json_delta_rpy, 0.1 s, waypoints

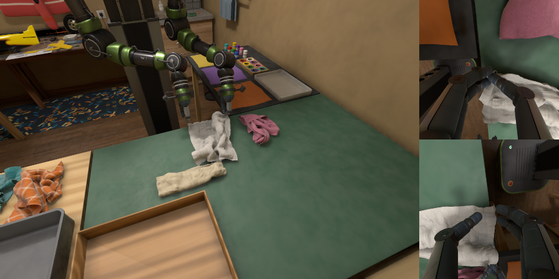R 381 118 63, -5 0 -100, -100 3 5, 24, tips 0 -21 146, 12 20 146, -12 20 147. L 395 315 47, -3 0 -100, 99 -14 -3, 0, tips 0 7 144, 12 -2 146, -12 -3 146. Base. Camera 1090 9 600, -68 21 -70, 33 94 -4

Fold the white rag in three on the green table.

{"right": {"position": {"x": -3.7, "y": 10.2, "z": -16.4}, "rotation": {"roll": 0.3, "pitch": 0.0, "yaw": 0.8}, "thumb": {"thumb_x": 0.0, "thumb_y": 0.3, "thumb_z": -0.4}, "index": {"index_x": 0.0, "index_y": 0.0, "index_z": 0.4}, "middle": {"middle_x": 0.0, "middle_y": 0.1, "middle_z": 0.3}}, "left": {"position": {"x": -1.1, "y": 4.2, "z": -18.6}, "rotation": {"roll": 0.4, "pitch": 0.2, "yaw": 1.2}, "thumb": {"thumb_x": 0.0, "thumb_y": -25.3, "thumb_z": -15.0}, "index": {"index_x": 0.0, "index_y": 18.7, "index_z": -10.9}, "middle": {"middle_x": 0.0, "middle_y": 20.9, "middle_z": -12.2}}, "base": {"forward": -0.4, "left": 0.0, "turn_left": 0.0}}
